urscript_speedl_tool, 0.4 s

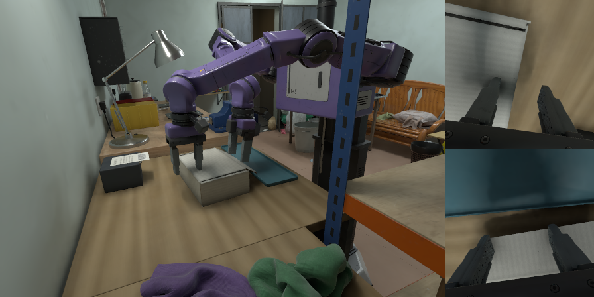R 35 281 727, -13 99 -6, 43 0 -90, 76. L -112 258 593, -4 100 -2, -90 -5 -44, 53. Base. Camera 340, -2 33 94, 100 6 0

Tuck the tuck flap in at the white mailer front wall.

speedl(in_tool([-0.032, 0.001, 0.001, 0.00, -0.11, 0.00]), a=5) # right
rq_move(48) # right
speedl(in_tool([0.002, -0.003, -0.006, 0.00, 0.00, 0.00]), a=5) # left
rq_move(109) # left
set_base([0.000, 0.000, 0.000])
